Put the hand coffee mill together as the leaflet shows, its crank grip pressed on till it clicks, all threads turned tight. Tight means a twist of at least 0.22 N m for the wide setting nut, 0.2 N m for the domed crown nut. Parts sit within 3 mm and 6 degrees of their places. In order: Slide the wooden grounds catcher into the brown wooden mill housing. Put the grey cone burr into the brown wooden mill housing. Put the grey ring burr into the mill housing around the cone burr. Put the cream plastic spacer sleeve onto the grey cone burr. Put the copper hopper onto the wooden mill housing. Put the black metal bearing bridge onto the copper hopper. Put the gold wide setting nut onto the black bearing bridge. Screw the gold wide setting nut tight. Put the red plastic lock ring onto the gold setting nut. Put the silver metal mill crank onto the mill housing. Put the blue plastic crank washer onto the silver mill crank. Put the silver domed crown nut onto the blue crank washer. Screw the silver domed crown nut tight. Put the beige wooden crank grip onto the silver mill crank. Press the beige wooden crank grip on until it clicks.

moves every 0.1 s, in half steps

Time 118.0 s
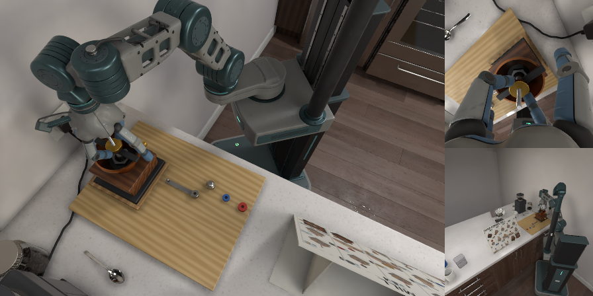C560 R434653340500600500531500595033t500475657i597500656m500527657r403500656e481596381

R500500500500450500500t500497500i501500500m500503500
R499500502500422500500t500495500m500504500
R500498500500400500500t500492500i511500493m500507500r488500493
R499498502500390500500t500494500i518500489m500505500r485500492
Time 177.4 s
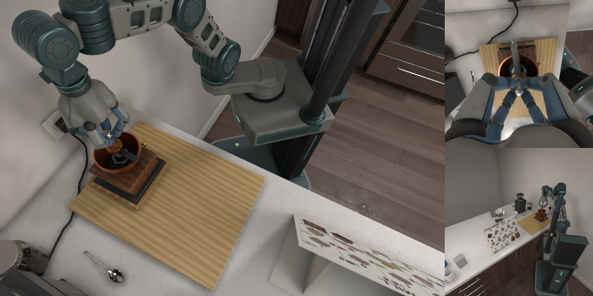C560 R434640340500600500599500515020t500481657i519500657m500519657r480500657e477595395

R500500500500602500500i480502489m499474484r521502488
R500500500500606500500i481502489m499474484r521502488
R500500500500606500500i481502489m499474484r521502488
R500500500502606501500i481502490m499474484r521502488
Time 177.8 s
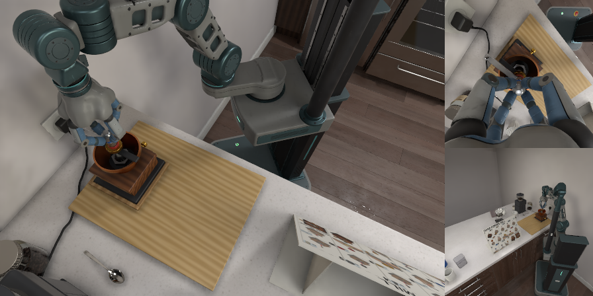C560 R434640340500600500586500450020t500481657i519500657m500519657r480500657e479593395

R500500500502606501500i481502490m499474484r521502488
R500500500500606500500i481502490m499474484r521502488
R500500500500606500500i481502490m499474484r521502489
R500500500500606500500i481502490m499473484r521502489e502500496
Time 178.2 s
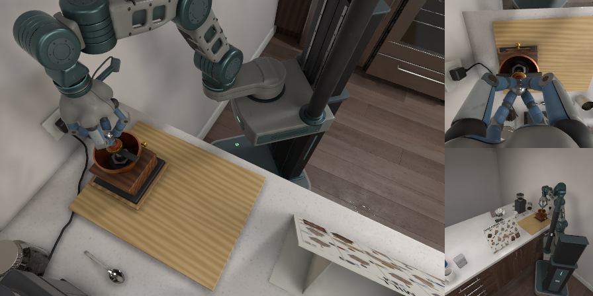C560 R434640340500600500517500401020t500481657i519500657m500519657r480500657e480592394

R500500500500606500500i481502490m499474484r521502489
R498500499500606500500i481502490m499474484r521502489
R498500499500606500500i481502490m499473484r521502489
R498500499500606500500i481502490m499474484r521502489
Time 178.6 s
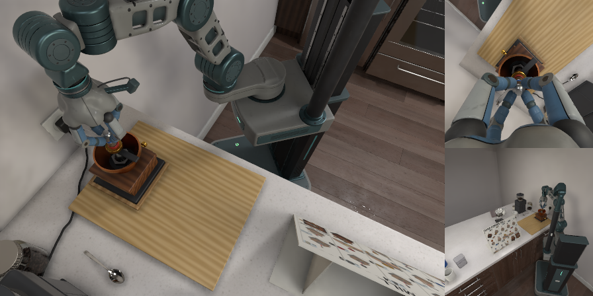C560 R434641340500600500451500413020t500481657i519500657m500519657r480500657e481592393

R498500499500606500500i481502490m499474484r521502489
R498500499500606500500i481502490m499474484r521502489
R498500499500606500500i481502490m499474484r521502489
R498500499499606502500i481502490m499474484r521502488
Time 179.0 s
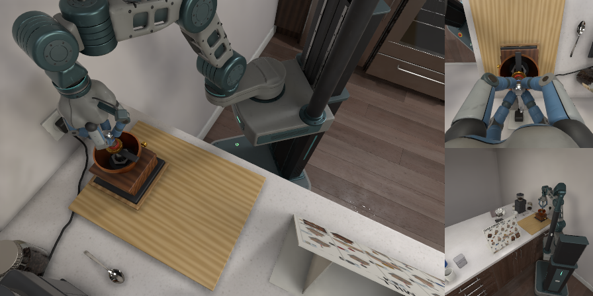C560 R434641340500600501402500482020t500481657i519500657m500519657r480500657e483591391

R498500499499606502500i481502490m499474484r521502488
R498500499500606500500i481502490m499474484r521502488
R498500499500606500500i481502490m499474484r521502488
R498500499499606502500i481502490m499474484r521502488
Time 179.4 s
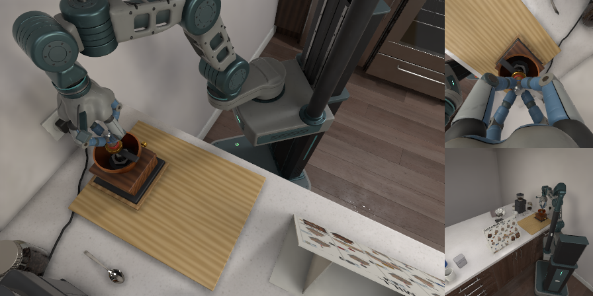C560 R434641340500600500417500556020t500481657i519500657m500519657r480500657e485591388

R500500500499606502500i482502490m499473484r521502488
R498500499500606500500i482502491m499473484r521502489
R498500499500606500500i481502491m499473484r521502489
R498500499500606500500i482502491m499473484r521502489
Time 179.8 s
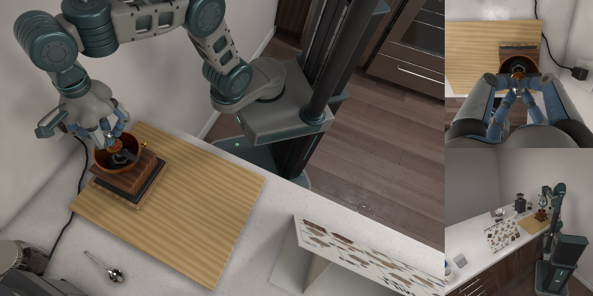C560 R434641340500600500480500598020t500481657i519500657m500519657r480500657e487591386

R500500500500606500500i482502491m499473484r521502489
R500500500500604500500i482502491m499473484r521502489
R500500500499574502500i482502491m499473484r521502489
R498500499499532502500i482502491m499473484r521502489
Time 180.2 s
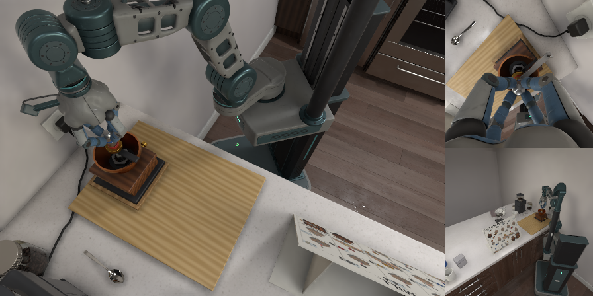C560 R434641340500600500541500591020t500481657i519500657m500519657r480500657e490590384

Ri482502491m499473484r521502489
Ri482502491m499473484r521502489
R498500499500500500500i482502491m499473484r521502489
Rt500511495i488501494m499482490r514501493
R498502499500494500500t500503499i497500499m500496498r503500499
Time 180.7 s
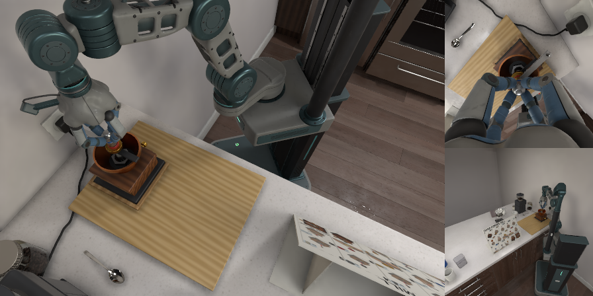C560 R434641340500600500542500591020t500481657i519500657m500519657r480500657e490590384

R498502499500484500500t500498500i502500500m500501500r498500500
R500502500500466500500t500496500i504500500m500503500r497500500
R500504500500444500500t500494500i506500500m500505500r495500500
R500504500500416500500t500494500i506500500m500506500r494500500
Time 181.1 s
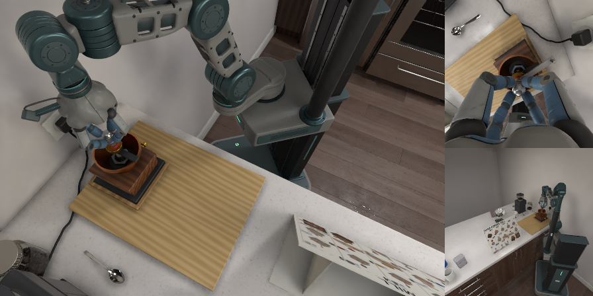C560 R434641340500600500520500598028t500477657i523500657m500523657r476500657e489590385

R500502500500396500500t500497500i504500500m500504500r496500500
R500502500500388500500r499500500
R500502500500388500500
R499502502500388500500
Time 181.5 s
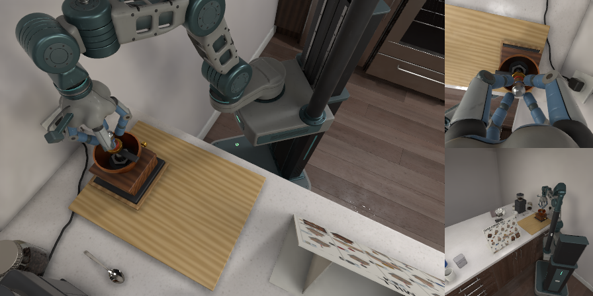C560 R434642340500600500444500583035t500473657i527500657m500527657r473500657e487590387

R499502502500388500500t500499500
R500502500500388500500e485502515
R500500500500388500500
R499500502500388500500
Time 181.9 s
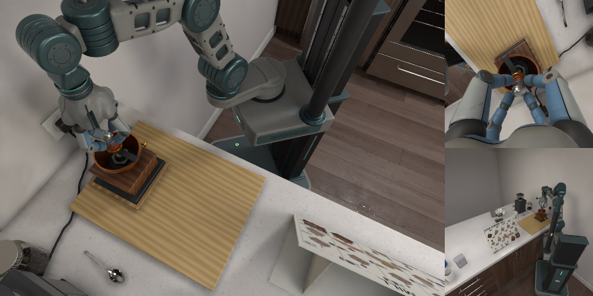C560 R434642340499600500401499515036t500473657i527500657m500527657r473500657e485591390

R502500501501388498500
R501500498501388498500
R500500500500388500500
R499500502500388500500
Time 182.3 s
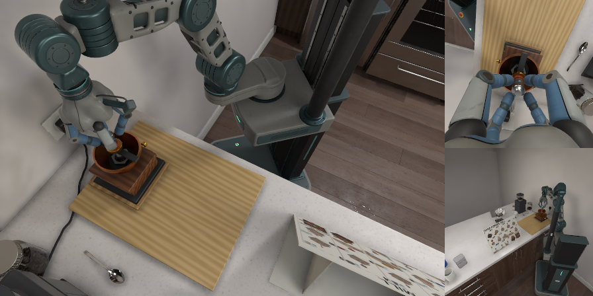C560 R434642340500600500416500446036t500472657i527500657m500527657r473500657e483591392

R499500502500388500500
R500500500500386500500
R501500498500386500500e487506510
R500500500500388500500
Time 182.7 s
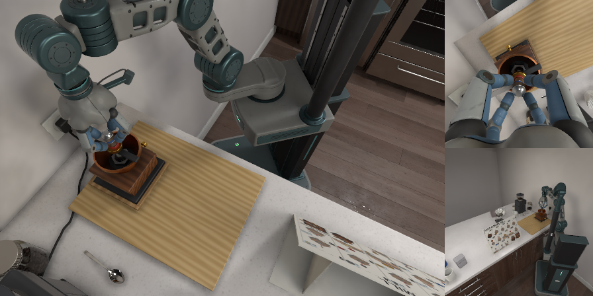C560 R434642340500600500493500400036t500472657i527500657m500527657r473500657e481592394

R499500502500388500500
R500500500500388500500
R502500501500388500500
R500500500500388500500
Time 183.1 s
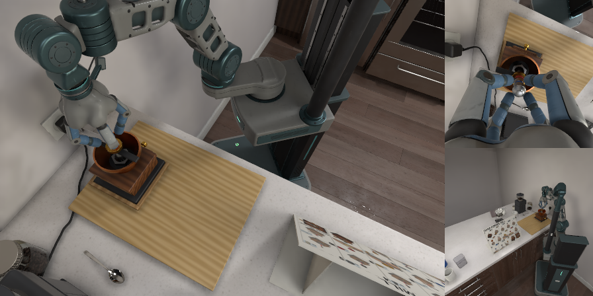C560 R434642340500600500568500427036t500472657i527500657m500527657r473500657e479593395

R500500500500388500500
R500500500500388500500
R500500500500386500500
R500500500500386500500
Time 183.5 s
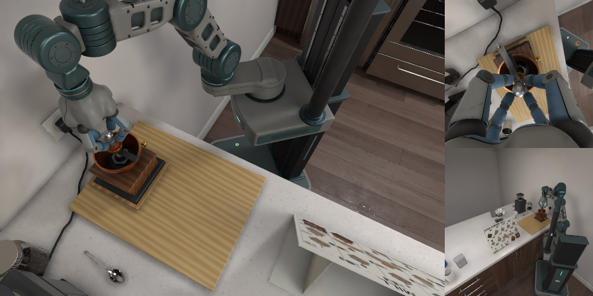C560 R434642340500600500600500501036t500472657i527500657m500527657r473500657e478594395

R500500500500402500500
R500498500500442500500
hold
R499500502
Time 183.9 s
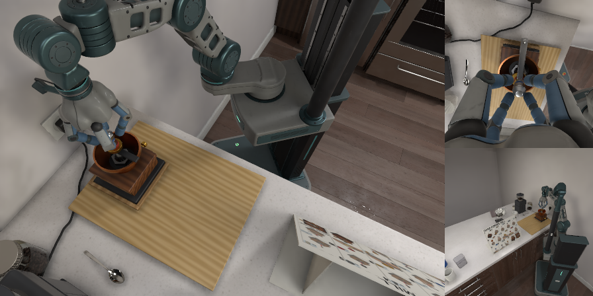C560 R434642340500600500589500546036t500472657i527500657m500527657r473500657e477595395

hold
Rt500501500i498500500m500498500r502500500
Rt500511500i489500500m500488500r512500500
R500500500500502500500
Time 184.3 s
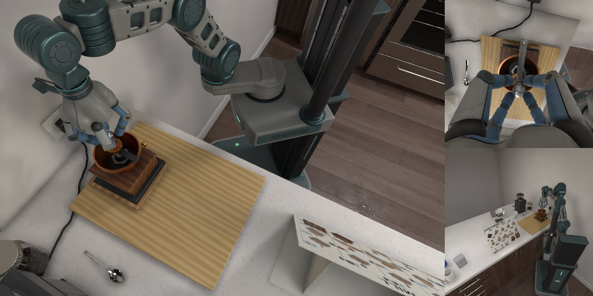C560 R434642340500600500589500546030t500475657i524500657m500524658r476500657e477595396

R500500500500510500500t500511500i489500500m500489500r511500500
R500500500500522500500t500501498i496500497m500494496r506500496
R500502500500550500500t500507494i487500491m500485490r515500490
R500502500500584500500t500512492i480500487m500478486r522500486
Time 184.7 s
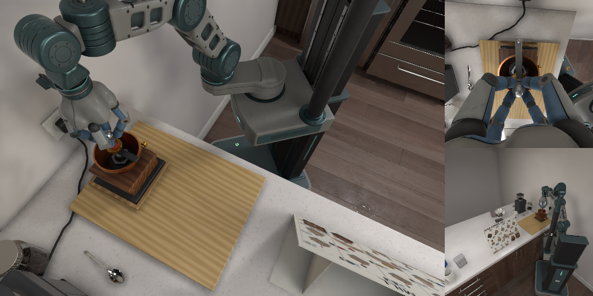C560 R434642340500600500596500528021t500480657i520500657m500520658r480500658e477594395

R500500500500602500500
R498498499500606500500i479500488m500478487r522500487
R498498499500606500500t500512494e502500501
R498498499500608500500
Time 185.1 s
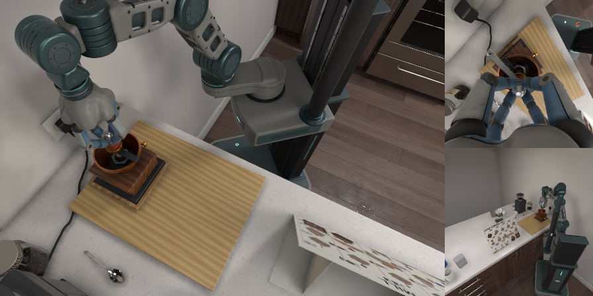C560 R434642340500600500589500454019t500481656i519500656m500519657r481500657e478594395

R499498502500608500500r521500488
R500498500500608500500
R499498502500606500500
R499498502500606500500
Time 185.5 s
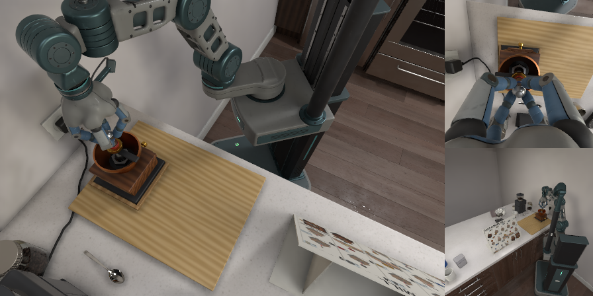C560 R434642340500600500530500405019t500481656i519500656m500519657r481500657e480592394

R499498502500608500500
R499498502500608500500
R500498500500608500500e502498495
R500498500500608500500
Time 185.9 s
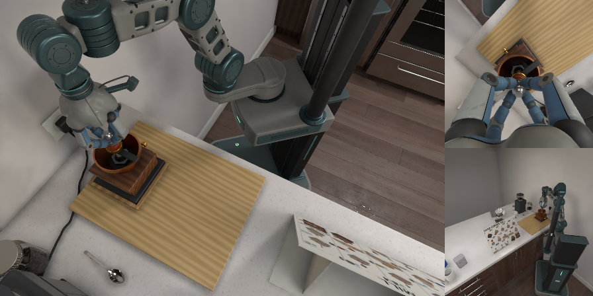C560 R434642340500600500454500411019t500481656i519500656m500519657r481500657e482591393

R499498502500606500500
R499498502500608500500
R499498502500608500500
R500498500500608500500
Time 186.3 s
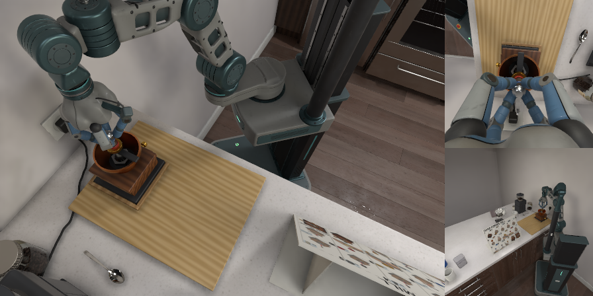C560 R434643340500600500405500470019t500481656i519500656m500519657r481500657e484591391

R500498500500606500500
R500498500500606500500
R500498500500608500500e505498493
R500498500500608500500
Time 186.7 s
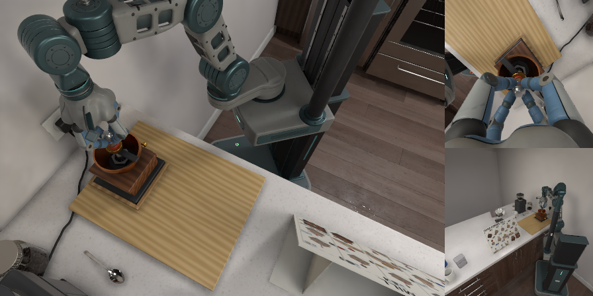C560 R434643340500600500407500538019t500481656i519500656m500519657r481500657e486590389

R500498500500606500500
R500498500500606500500
R500498500500608500500
R500498500500608500500
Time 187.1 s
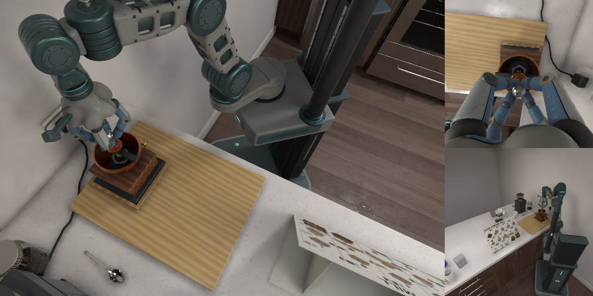C560 R434643340500600500471500596019t500481656i519500656m500519657r481500657e488590386

R500498500502606501500
R500498500502604501500
R500498500499576502500
R500498500499534502500
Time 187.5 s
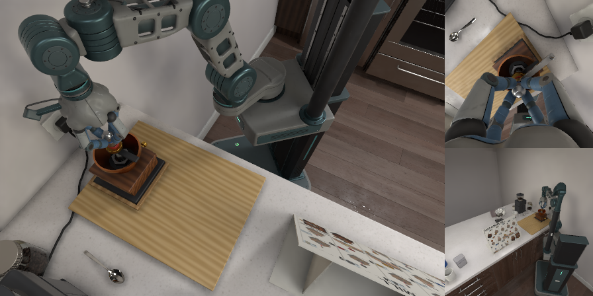C560 R434643340500600500539500592019t500481656i519500656m500519657r481500657e490590384

R500498500500508500500
Rt500508496i484500491m500483491r517500491
Rt500506497i486500493m500486493r515500493
Rr515500492
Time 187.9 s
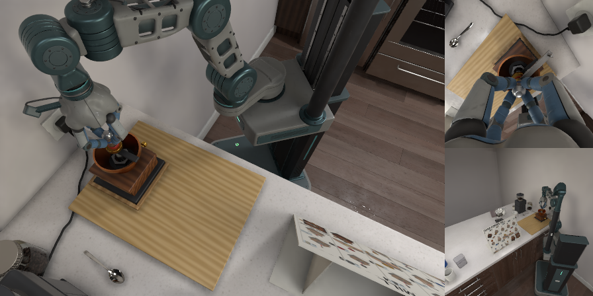C560 R434643340500600500542500591020t500480656i519500656m500519657r481500657e490590384

R500498500500498500500t500504498i492500496m500492496r508500496
R500498500500494500500t500501500i499500500m500499500r501500500
R500498500500482500500t500498500i502500500m500502500r498500500
R500498500500464500500t500496500i504500500m500503500r496500500
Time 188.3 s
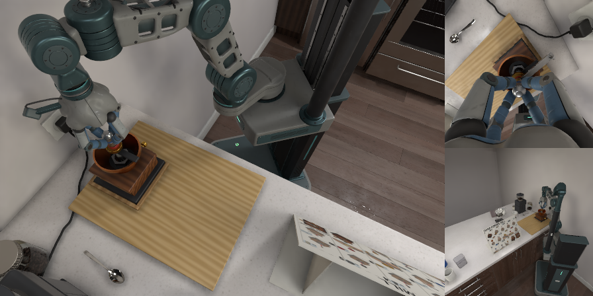C560 R434642340500600500534500594024t500479656i521500657m500522657r479500657e490590384

R500500500500438500500m500503499
R500500500500412500500t500498500
R499500502500396500500t500498500i503500500m500503500r497500500
R499500502500388500500t500498501m500503501r497500500
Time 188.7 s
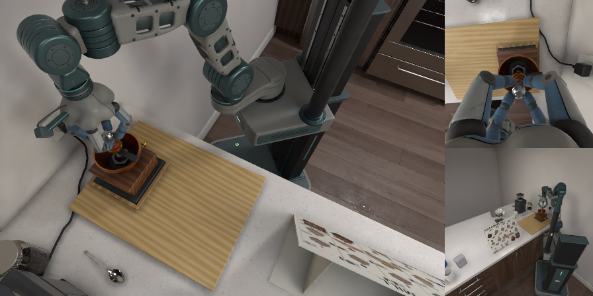C560 R434642340500600500469500595030t500476656i525500657m500525657r475500657e488590386

R500500500500388500500t500497501i503500501
R500500500500388500500
R500500500500388500500m500501500
R499500502501388498500m500501500
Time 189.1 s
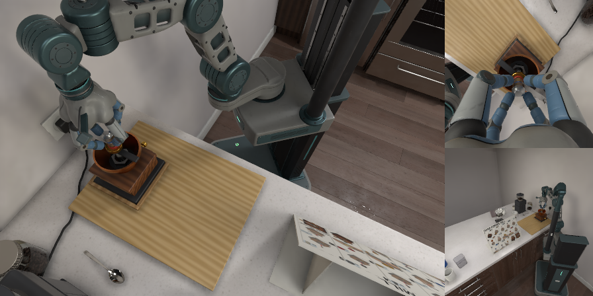C560 R434642340499600500409499541034t500473657i527500657m500526657r473500657e486590389

R500500500501388498500e485504513
R500502500500388500500
R499500502500386500500
R502500501501388498500
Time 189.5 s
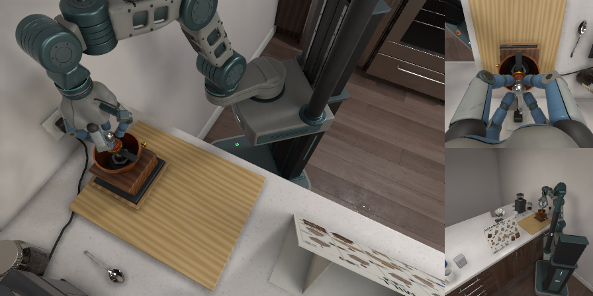C560 R434642341499600500408500461035t500473657i527500657m500527657r473500657e484591392

R503500499501388498500
R500500500500388500500e489506510
R499500502500386500500
R499500502500386500500
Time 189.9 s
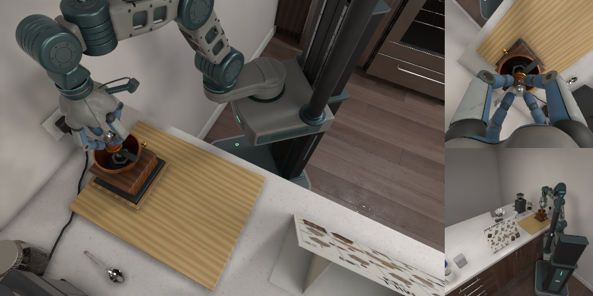C560 R434642341500600500457500410035t500473657i527500657m500527657r473500657e482592393

R501500498500388500500
R501500498500388500500
R499500502500388500500e486506507
R500500500500388500500
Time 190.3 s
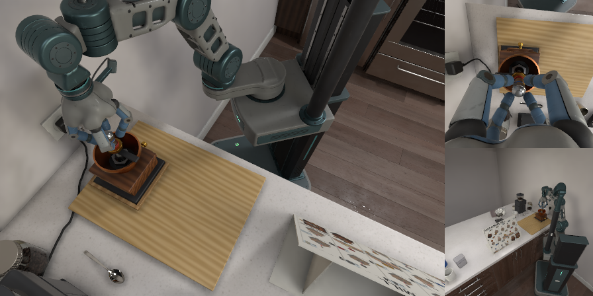C560 R434642340500600500546500411035t500473657i527500657m500527657r473500657e480592394

R499500502500388500500
R500500500500386500500
R500500500500386500500
R500500500500388500500
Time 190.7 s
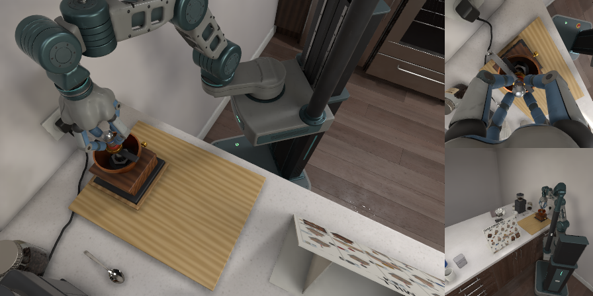C560 R434642340500600500594500465035t500473657i527500657m500527657r473500657e478594395

R500498500500388500500
R500500500500388500500
R500500500500408500500
R500500500500452500500
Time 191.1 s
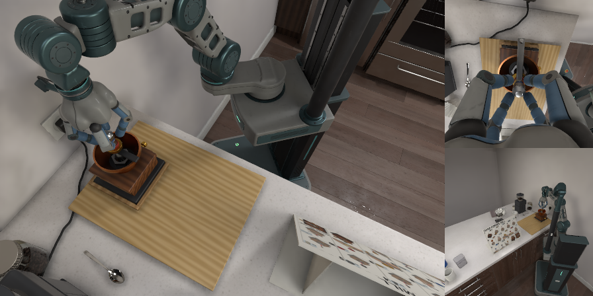C560 R434642340500600500592500540035t500473657i527500657m500527657r473500657e477595395

R500500500500486500500
hold
hold
Rt500504500i495500500m500495500r504500500
R500500500500504500500t500511500i488500500m500488500r511500500
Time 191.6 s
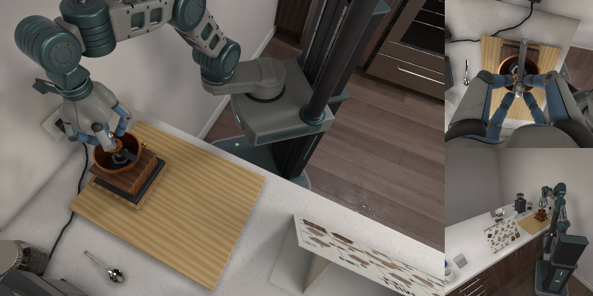C560 R434642340500600500589500546033t500474657i526500658m500526657r474500657e477595396

R500500500500514500500t500511500i488500500m500488500r511500500
R500500500500530500500t500504500i497500499m500497499r503500500
R500500500500560500500t500502497i493500495m500492495r506500496
R500502500500590500500t500508494i484500490m500483490r515500491
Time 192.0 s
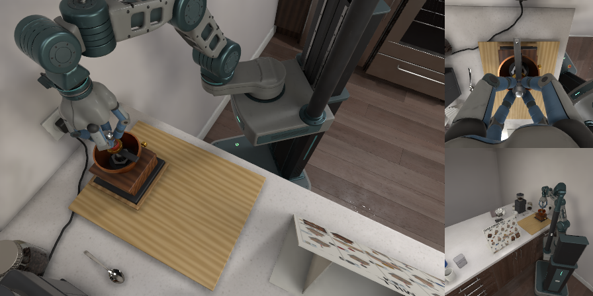C560 R434642340500600500595500531021t500480658i520500658m500521659r480500658e478594395

R500500500500604500500t500514492i477500486m500476486r522500486
R500498500500606500500t500513493r521500488
R500498500500606500500m500478487e502498501
R500496500500608500500i478500488
